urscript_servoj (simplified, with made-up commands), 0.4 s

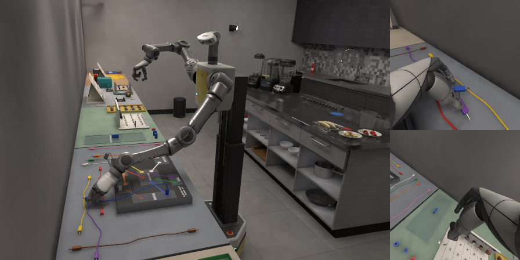R joints 57 115 -49 123 -80 51 -151, 463 -370 406, -1 7 -100, 100 9 0, 14, tips 16 29 122, 18 72 124, 7 47 80, -11 43 72. L joints 37 27 -10 42 2 -34 88, 826 510 14, 53 -26 -81, -46 -89 -1, 14, tips 16 -29 122, 17 -72 124, 7 -47 80, -11 -43 72. Torso joints 851. Base. Camera 772 1770 759, -31 -90 -32, -95 32 4
right: servoj([0.9897, 2.0022, -0.8505, 2.1482, -1.3962, 0.8951, -2.6402])
right: rq_move(219)
right: set_thumb([0.016, 0.029, 0.122])
right: set_index([0.018, 0.072, 0.124])
right: set_middle([0.007, 0.047, 0.080])
right: set_ring([-0.011, 0.043, 0.072])
left: servoj([0.6447, 0.4655, -0.1664, 0.7346, 0.0377, -0.5941, 1.5391])
left: rq_move(220)
left: set_thumb([0.016, -0.029, 0.122])
left: set_index([0.017, -0.072, 0.124])
left: set_middle([0.007, -0.047, 0.080])
left: set_ring([-0.011, -0.043, 0.072])
set_torso([0.851])
set_base([0.000, 0.000, 0.0000])

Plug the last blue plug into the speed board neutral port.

right: servoj([0.9906, 1.9896, -0.8467, 2.1415, -1.4025, 0.9051, -2.6359])
right: set_ring([-0.011, 0.043, 0.071])
left: servoj([0.6992, 0.4438, -0.1797, 0.5979, 0.0186, -0.5174, 1.5576])
set_base([0.000, 0.000, 0.0001])
